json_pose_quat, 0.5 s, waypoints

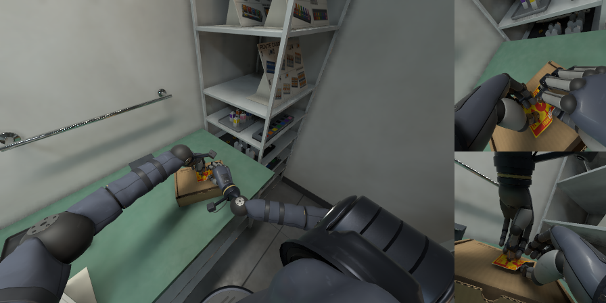R 541 -238 903, 81 9 -59, 59 -26 77, 19, tips 15 29 124, 20 63 125, 5 63 125, -13 63 122, -27 65 110. L 569 -214 899, -11 -7 -99, -83 56 5, 13, tips 15 -33 124, 21 -61 125, 4 -62 126, -13 -61 122, -28 -63 110. Base. Head -34 42. Camera 120 -49 1441, 61 -42 -67, -56 -83 0
{"right": {"position": [0.541, -0.238, 0.903], "rotation": [0.245, 0.694, 0.557, 0.384], "gripper": 0.019, "thumb": [0.015, 0.029, 0.124], "index": [0.020, 0.063, 0.125], "middle": [0.005, 0.063, 0.125], "ring": [-0.013, 0.063, 0.122], "little": [-0.027, 0.065, 0.110]}, "left": {"position": [0.569, -0.214, 0.899], "rotation": [0.065, 0.471, -0.880, 0.008], "gripper": 0.013, "thumb": [0.015, -0.033, 0.124], "index": [0.021, -0.061, 0.125], "middle": [0.004, -0.062, 0.126], "ring": [-0.013, -0.061, 0.122], "little": [-0.028, -0.063, 0.110]}, "base": [0.000, 0.000, 0.000], "head": [-0.600, 0.730]}

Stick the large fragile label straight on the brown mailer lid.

{"right": {"position": [0.540, -0.237, 0.903], "gripper": 0.018, "ring": [-0.013, 0.062, 0.122]}, "left": {"position": [0.558, -0.205, 0.887], "rotation": [0.065, 0.523, -0.850, 0.011], "thumb": [0.016, -0.034, 0.124], "index": [0.021, -0.061, 0.126], "middle": [0.004, -0.061, 0.126]}, "base": [0.000, 0.000, -0.001]}
